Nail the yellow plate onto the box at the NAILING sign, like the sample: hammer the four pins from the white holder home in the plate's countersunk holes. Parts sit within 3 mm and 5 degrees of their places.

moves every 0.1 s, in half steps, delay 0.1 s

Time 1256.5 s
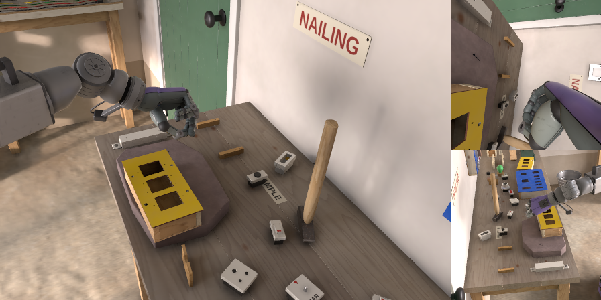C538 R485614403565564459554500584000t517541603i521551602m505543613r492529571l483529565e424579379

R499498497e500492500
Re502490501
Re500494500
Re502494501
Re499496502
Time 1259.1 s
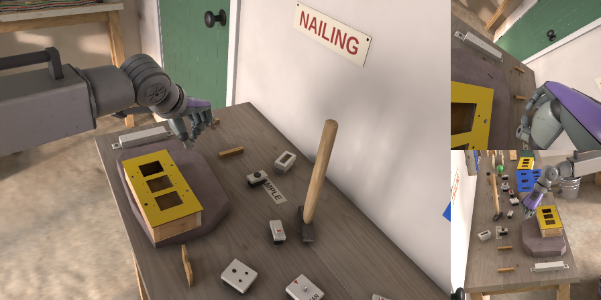C538 R488620403530595492519502598000t517535604i519560604m506536587r491532578l482532570e451569363

R509522501491470528500
R509524501488470526500
R507522500486470524500
R506518502488476521500
R503514502492482516500
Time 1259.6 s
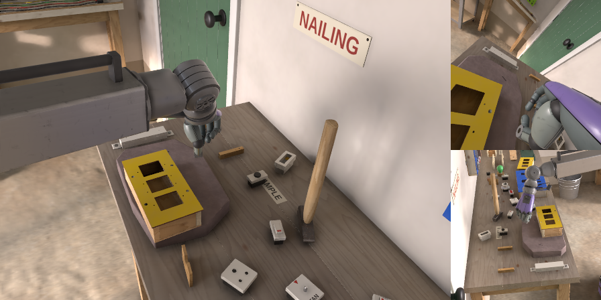C538 R489626404509599490491510599000t517535604i519560604m506536587r491532578l482532570e470572367

R503506499496490509500
R499500497498496503500
hold
hold
hold
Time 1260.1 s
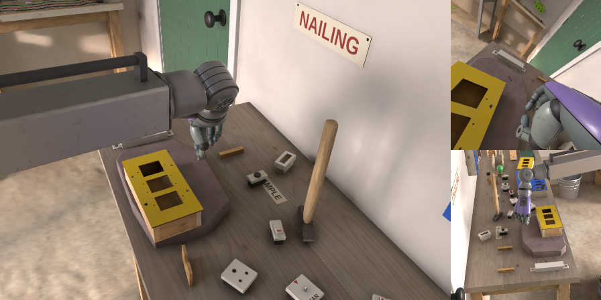C538 R489628404502599487482514597000t517535604i519560604m506536587r491532578l482532570e476573370

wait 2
R499496497500506500500
R501492496500516500500
R502488494500526500500
R500486493500534500500
R501486491500538500500
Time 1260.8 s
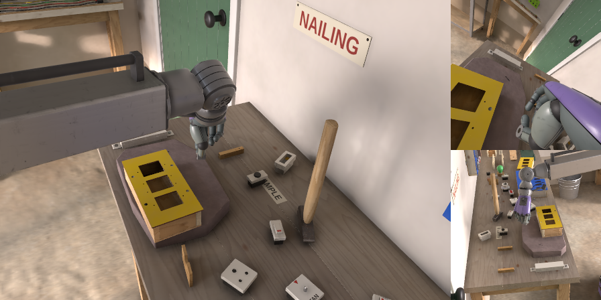C538 R490627404501599486491514599000t517535604i519560604m506536587r491532578l482532570e475572369

R501486491500538500500
R503486492501536498500
R500486493501536498500
R501486491500538500500
R501486491500538500500
